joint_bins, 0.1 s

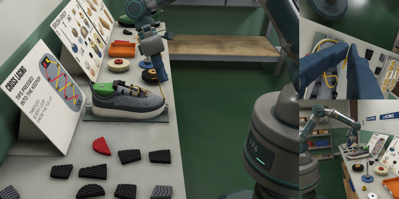R joints 31 31 88 17 86 -21, 489 -185 1006, -21 47 -86, 30 87 40, 4. Torso joints 118. Base. Camera 849 650 1502, -29 -79 -54, -94 34 2

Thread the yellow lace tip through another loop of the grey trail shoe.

134 134 123 144 127 127 11 128 128 128 128
